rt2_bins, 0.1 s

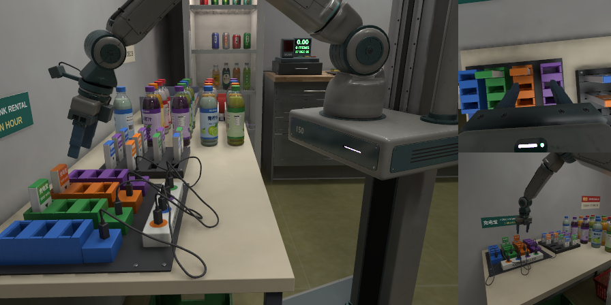R 717 -125 138, 33 -13 -94, -37 -93 0, 64. Base. Camera 706 686 357, -38 -87 -30, -92 40 0

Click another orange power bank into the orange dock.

0 116 113 128 128 128 128 105 128 128 128
